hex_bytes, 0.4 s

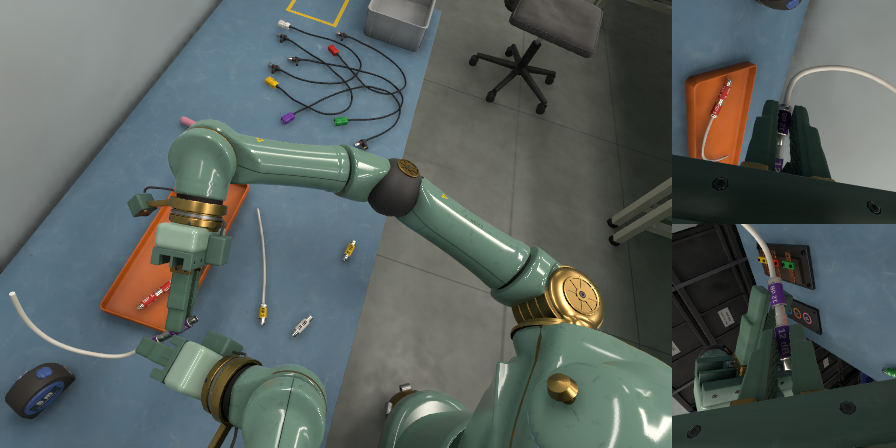R -114 526 147, -9 53 -84, 17 84 51, 12. L -140 544 111, -78 50 37, -50 -86 11, 12. Camera 706, 14 86 50, 99 -16 0

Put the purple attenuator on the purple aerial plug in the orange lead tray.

800800800800800800FFF7E681380B800800800FFF
